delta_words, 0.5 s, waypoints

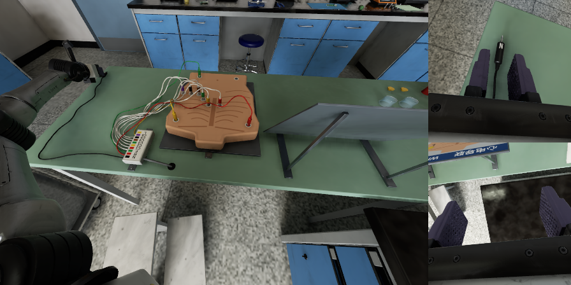R 565 29 65, 2 91 42, 100 0 -6, 94. L -577 385 686, -8 51 86, 100 0 9, 26. Camera 428, 0 83 56, 100 0 0

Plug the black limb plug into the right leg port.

R right 0 L left 2 up 11 away 28 cw 9 close 6
